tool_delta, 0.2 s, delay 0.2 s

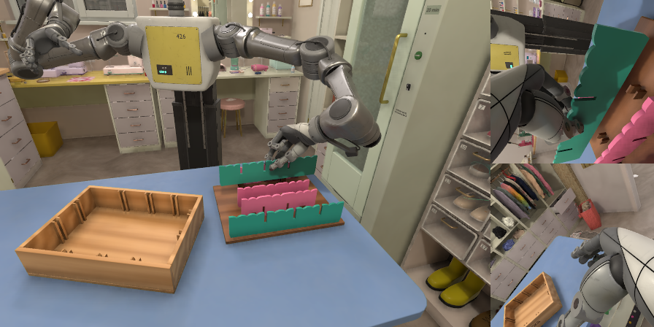R -545 109 818, 67 42 -61, -72 20 -66, 104, tips 9 -10 133, 25 112 135, 7 113 135, -11 113 131. L 79 351 628, -66 73 -16, 23 0 -97, 1, tips 17 -43 134, 26 -59 136, 7 -59 135, -10 -44 64. Base. Camera 454, 1 49 87, 100 -1 0

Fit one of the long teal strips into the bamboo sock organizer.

R500500500500500500500 L473501471500500500499t500489496i498506497m500505498r499498497 B500500500
